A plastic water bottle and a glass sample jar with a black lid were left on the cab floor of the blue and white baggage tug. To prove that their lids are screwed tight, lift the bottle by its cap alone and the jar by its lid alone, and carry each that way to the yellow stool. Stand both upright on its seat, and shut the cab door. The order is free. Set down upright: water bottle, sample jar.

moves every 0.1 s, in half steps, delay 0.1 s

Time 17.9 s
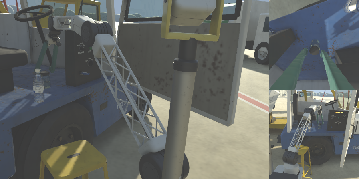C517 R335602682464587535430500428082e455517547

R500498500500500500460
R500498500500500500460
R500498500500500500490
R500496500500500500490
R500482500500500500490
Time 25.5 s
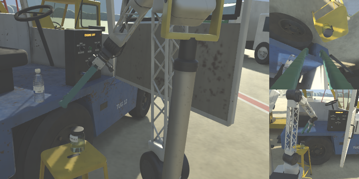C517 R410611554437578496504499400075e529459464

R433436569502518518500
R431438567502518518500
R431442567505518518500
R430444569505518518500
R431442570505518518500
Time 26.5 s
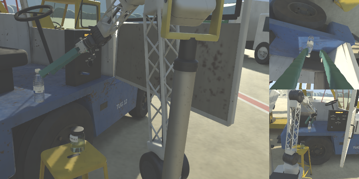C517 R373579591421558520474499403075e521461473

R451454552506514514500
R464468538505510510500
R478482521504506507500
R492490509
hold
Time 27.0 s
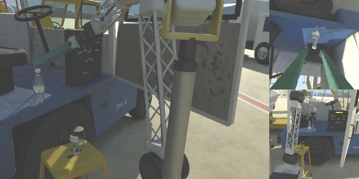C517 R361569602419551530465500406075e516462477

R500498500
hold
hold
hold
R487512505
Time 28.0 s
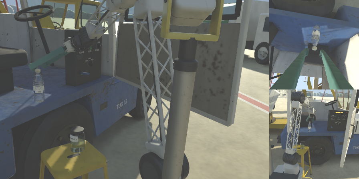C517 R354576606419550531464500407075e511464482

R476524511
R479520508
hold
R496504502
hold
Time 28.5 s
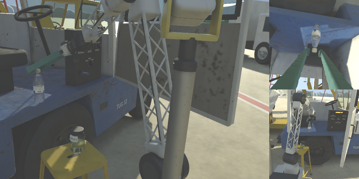C517 R349581608419550531464499407057e505466487

R500500500500500500460
R501498499500500500460
R501500499500500500460
R500500500500500500460
R500500500500500500467
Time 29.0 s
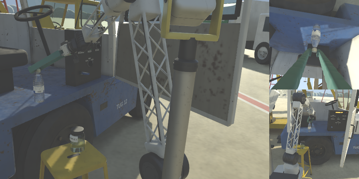C517 R349581607419550531464499407029e505466487

hold
R500496500
R500482500
R500464500
R501450499
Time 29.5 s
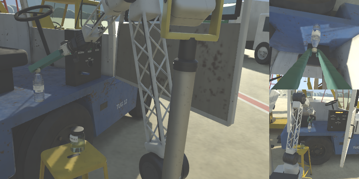C517 R349579608419550531464499407027e506466487

R500448500
R500464500
hold
hold
hold
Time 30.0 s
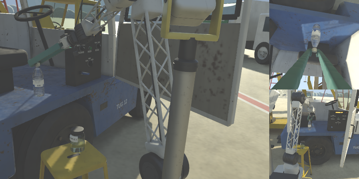C517 R349571608419550531464499407027e508465484

hold
R524498495
R551500487501498499500
R583502479
R605510475498496496500
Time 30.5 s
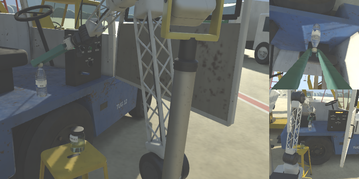C517 R356571606418549531465500406027e511464482

R624512471498494496500
R633516469
R636516466498496496500
R636516466498496496500
R636518466497496494500
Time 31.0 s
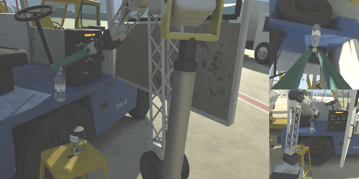C517 R389575599417548528468500405027e526460471

R635516465497496494500
R631516466500496494500
R626516468
R621516468498498496500
R615514468497498494500
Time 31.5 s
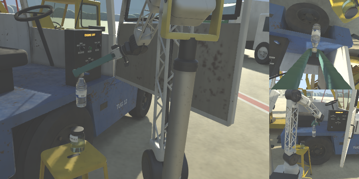C517 R424579590416548526471501404027e536458458

R611514467
R609512468
R605514470498498496500
R602512470
R601512469
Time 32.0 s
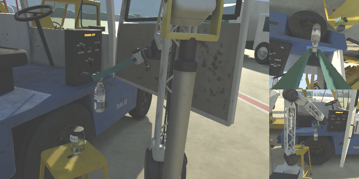C517 R453582582416549525472501404027e540458450

R600510470
R597510470
R595510469
R597510467
R598510469
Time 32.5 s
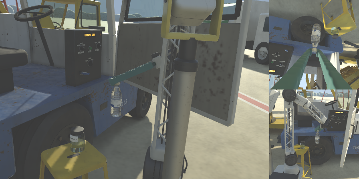C517 R479584574416549525471501404027e540458447

R598508469
R595508469497500497500
R595508466
R595506466497500494500
R598506466497500494500
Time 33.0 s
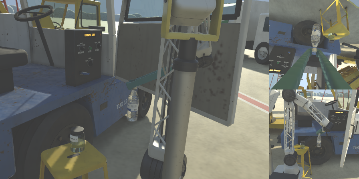C517 R504586566417548527470501405027e541458448

R599506464496500496500
R601506463497502497500
R601504463
R601502460497500497500
R603504460497500497500
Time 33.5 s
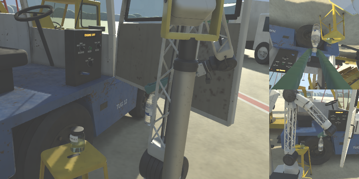C517 R530587556418549530467501406027e545458451

R608504458497502497500
R610502455
R616502452494500497500
R620504451496502499500
R624504447
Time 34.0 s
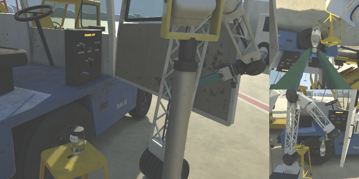C517 R559588545419549532464501407027e556459456

R628502445497500497500
R631502445496500496500
R633502443497502497500
R634504445
R634504448497500500500
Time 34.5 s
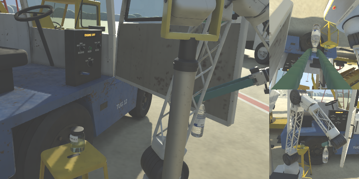C517 R593588531421550535460502408027e575462458

R636506455496500499500
R637506462
R639506472499500499500
R642508483
R640510505
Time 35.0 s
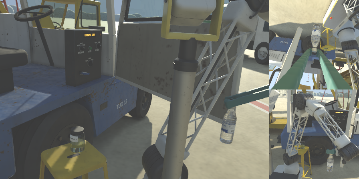C517 R629589522421550535460501408027e602470460

R638512528499502501500
R626514555
R614516577
R592516600501502499500
R570518618
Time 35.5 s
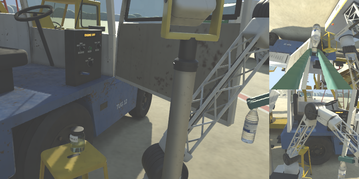C517 R662593535420550534461499408027e631484468

R535518629
R503520634
R467518631
R439518624
R419518613
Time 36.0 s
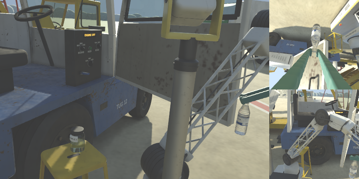C517 R664598569420550534461500408027e640494485

R407516602
R408514586
R415510573
R432508554
R450506538
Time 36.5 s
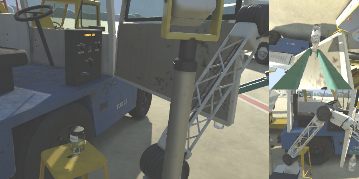C517 R641601592421550535460500408027e627490496

R474504519
hold
hold
hold
R486498489
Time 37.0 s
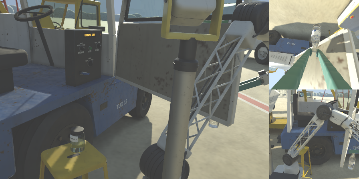C517 R636602596421550535459500409027e624488498

R470498480
R462496476
R462498476499500499500
R458498477497500500500
R448498476497502500500
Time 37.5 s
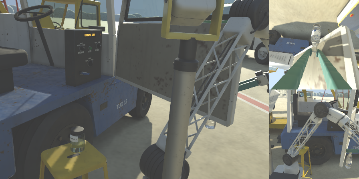C517 R628603591421550536459500409027e618484494

R438496472499504499500
R425496468499504499500
R413496465499504499500
R403498463499504499500
R397496464497506497500
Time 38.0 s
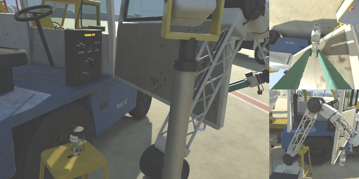C517 R609603583423549540454500411027e605475486

R394496467497504497500
R394496469499502499500
R394498472499502499500
R395498475497502500500
R395496478
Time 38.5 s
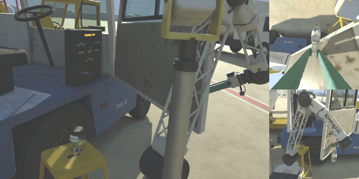C517 R580603575425550544450501414027e582465474

R393496482
R393496485
R391496488
R392498489500498500500
R392496492
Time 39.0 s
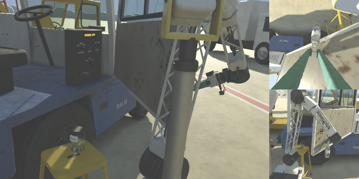C517 R551603570425551543450500414027e562460464

R392496498500496500500
R391496499
R391498502501496501500
R394496505501496501500
R396496509501496501500
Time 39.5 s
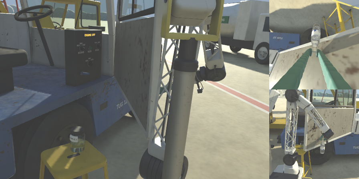C517 R522603570424551541453500412027e548458455

R400496510501496501500
R406496513501498501500
R410496514
R413496514501498501500
R416496517
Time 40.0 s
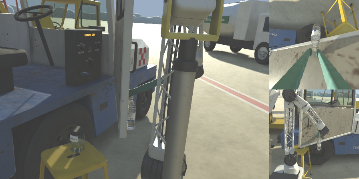C517 R496603572423551539455500411027e541458448

R417496518500500503500
R419496520
R419496522501502501500
R420496524501504501500
R420494524501504501500
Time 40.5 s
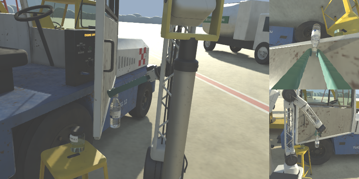C517 R473603577423551539455500411027e540458447

R422496525501504501500
R422496528501506501500
R423496529500506503500
R423494529500508503500
R425496531501508501500
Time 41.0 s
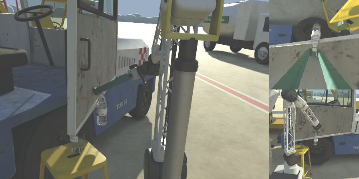C517 R452603583425551542451500413027e540458448

R425496534501508501500
R422496536500508500500
R418496538499508501500
R415494541500508503500
R414496545501508501500
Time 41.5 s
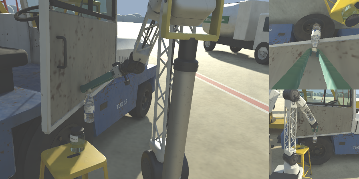C517 R431603592429551549443500418027e537458453

R415496547501510501500
R419496545501508501500
R425496545500508503500
R432496543500506503500
R438494540501504501500
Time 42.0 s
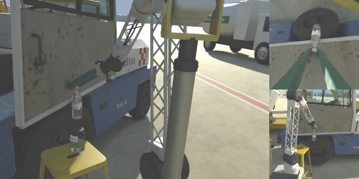C517 R410603603434551554437500423027e528459465

R446496537501504501500
R452496534501504501500
R457496531501504501500
R463496525
R470496524501502501500
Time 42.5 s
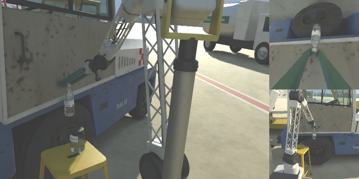C517 R396603612435551557434500425027e519461474

R475498518500502500500
R479496513500502500500
R497500500498502496500
hold
R501496499
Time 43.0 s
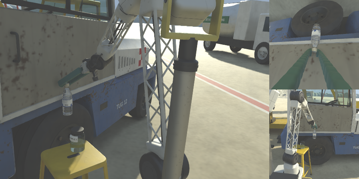C517 R394603614436551558433501426027e517462476

hold
hold
hold
R501500476500492500500
R501504449499486501500
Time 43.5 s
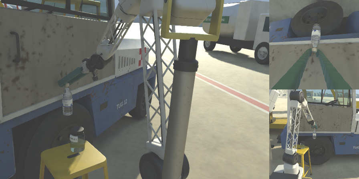C517 R394603613436551557434501425027e517462476

R505508419499478501500
R501514400499472501500
R504514388499466499500
R505512384499462499500
R508510381497460500500
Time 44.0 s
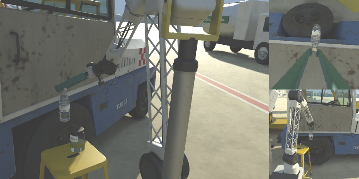C517 R395605590424549542452501412027e523460471

R510510381497460500500
R512508382497460497500
R510506384497460497500
R508508384499460499500
R503508382499460499500
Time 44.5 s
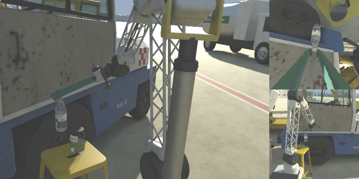C517 R398607559414549514483500401027e528459468

R502510384499460499500
R503508385499460499500
R508506389497460500500
R516504392497460500500
R528502403500458500500
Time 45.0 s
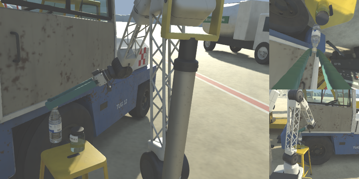C517 R399610529414549485517500401027e528460469

R537500417500458500500
R540508436499462499500
R540520452499470499500
R530530471500478500500
R519534482500486500500
